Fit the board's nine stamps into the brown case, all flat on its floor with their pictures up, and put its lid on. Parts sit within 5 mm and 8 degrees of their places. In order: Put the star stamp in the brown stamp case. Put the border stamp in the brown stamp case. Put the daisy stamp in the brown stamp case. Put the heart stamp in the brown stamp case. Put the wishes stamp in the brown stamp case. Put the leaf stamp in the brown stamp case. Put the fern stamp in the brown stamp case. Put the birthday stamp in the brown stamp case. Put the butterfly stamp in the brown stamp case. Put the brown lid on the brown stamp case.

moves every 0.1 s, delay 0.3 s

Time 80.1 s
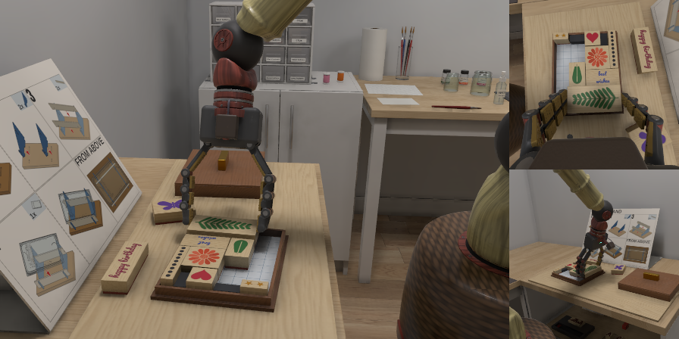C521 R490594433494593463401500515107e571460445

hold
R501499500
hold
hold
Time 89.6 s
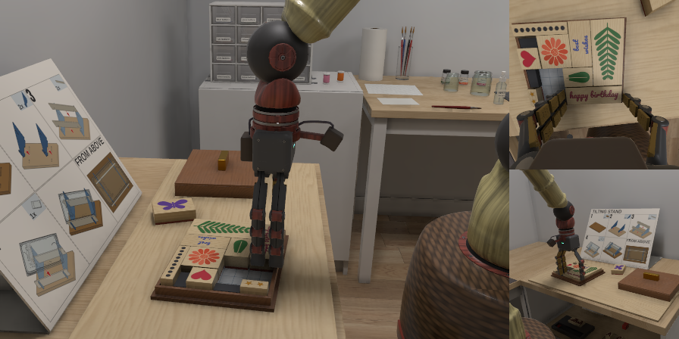C521 R509596423500600500514500599114e584455434

R474482522500492500460
R464485529500490500460
R459491534500489500500
R458496536501488500460
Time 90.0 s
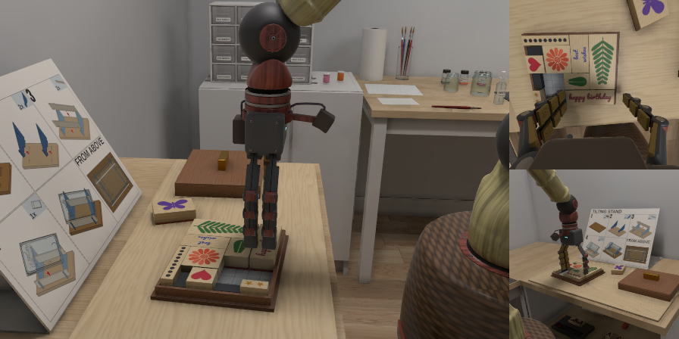C521 R504590427500600500509500600114e586455435

R458499536501488501464
R458499535501488501500
R459500534501488501500
R461502532501489501500
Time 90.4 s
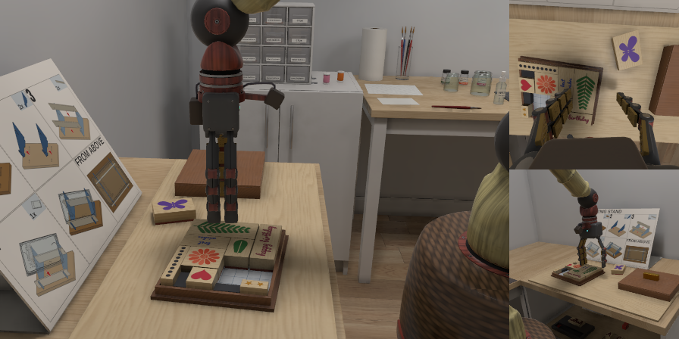C521 R487587440501600499493501600088e574457438

R470504526501491501500
R480505518501494501500
R491504509501497501500
R497502503
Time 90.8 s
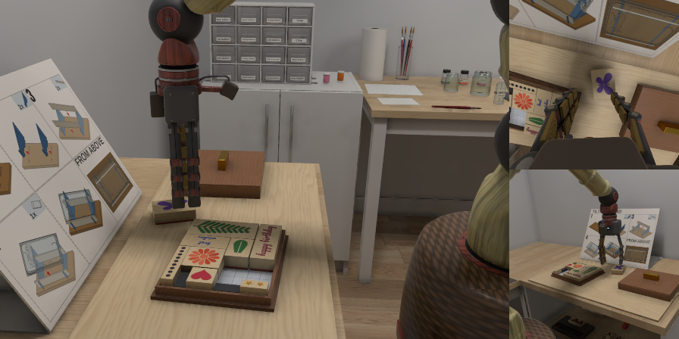C521 R470588453501600499477501597066e560463443

R500500500500499501500
R501499500
hold
hold
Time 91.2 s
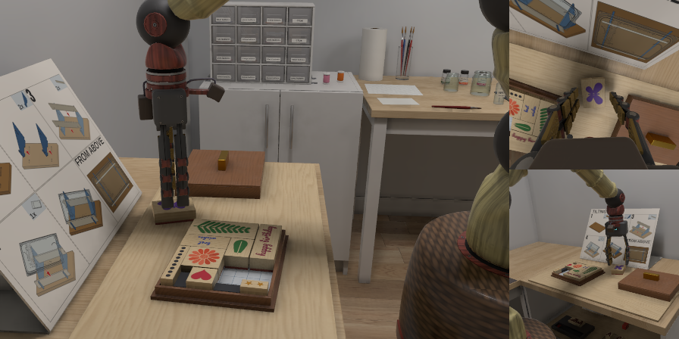C521 R466590457500600500473500596065e555466445

R501502500
R501505500500501500500
R501508500
R501507500500500500483
R502506500
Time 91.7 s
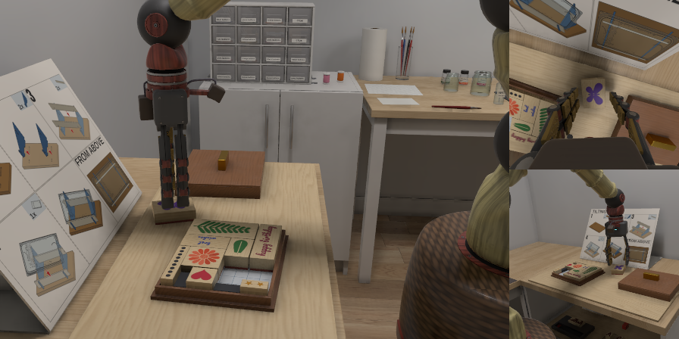C521 R466590457500600500473500596065e555466445

R501503500
R501501501
hold
R501499501500500500486
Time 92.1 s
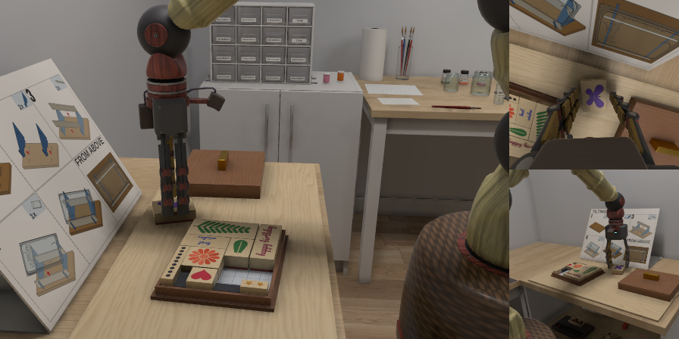C521 R466594456500600500473500596065e553467445

hold
hold
hold
R501498500500500500492
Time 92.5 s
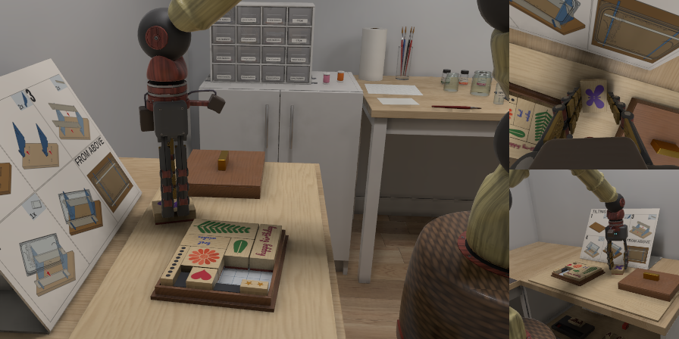C521 R466595456500600500473500596053e553467445

hold
hold
hold
R501494500
